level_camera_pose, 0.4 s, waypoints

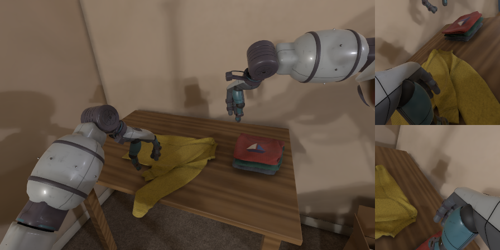R 171 337 697, 0 100 0, -16 0 99, 36, tips 21 30 153, 30 87 155, 6 86 154. L -183 471 596, 0 100 0, -69 0 -73, 56, tips 22 -20 153, 30 -96 155, 6 -96 154. Base. Camera 551, -3 48 88, 100 5 0
R543584424500600500484500599036t500500500i500500500m500500500 L454618399500600500431500427056t500500500i500500500m500500500 B500500500

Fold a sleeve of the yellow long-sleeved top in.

R543584425501600500485500599037t500499500i500501500m500501500 L456625404500600500426500432056
